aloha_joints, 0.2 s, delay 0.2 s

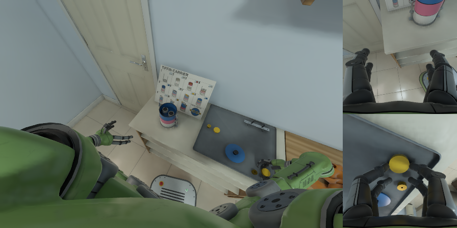R joints 55 -22 88 20 44 -117 157, 308 -491 22, -2 17 -99, -99 -13 0, 41, tips 19 -30 146, 18 28 146, -18 27 146, -18 -27 146. L joints 72 -57 74 85 92 -125 42, 329 374 134, 69 -24 -68, -44 -89 -13, 126, tips 18 74 147, 18 -74 147, -18 -74 147, -18 74 147. Torso joints 748. Base. Camera 101 14 763, 55 12 -83, 21 -98 0
[1.264, -0.993, 1.300, 1.488, 1.598, -2.175, 0.730, 1.00, 0.018, 0.074, 0.147, 0.018, -0.074, 0.147, -0.018, -0.074, 0.147, -0.018, 0.074, 0.147, 0.962, -0.383, 1.542, 0.354, 0.764, -2.046, 2.740, 0.33, 0.019, -0.030, 0.146, 0.018, 0.028, 0.146, -0.018, 0.027, 0.146, -0.018, -0.027, 0.146, 0.748, 0.000, 0.000, 0.000]

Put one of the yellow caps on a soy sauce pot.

[1.264, -0.992, 1.300, 1.487, 1.597, -2.175, 0.731, 1.00, 0.018, 0.074, 0.147, 0.018, -0.074, 0.147, -0.018, -0.074, 0.147, -0.018, 0.074, 0.147, 0.946, -0.405, 1.642, 0.328, 0.811, -2.126, 2.796, 0.20, 0.019, -0.027, 0.146, 0.018, 0.025, 0.146, -0.018, 0.026, 0.146, -0.018, -0.026, 0.146, 0.748, 0.000, 0.000, 0.000]
